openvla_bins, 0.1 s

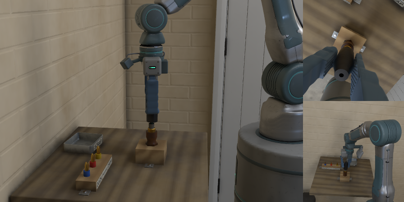R 0 19 1116, 1 97 25, -6 -25 97, 30. Camera 449, 0 -97 -25

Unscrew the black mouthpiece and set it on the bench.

128 123 123 128 144 132 2
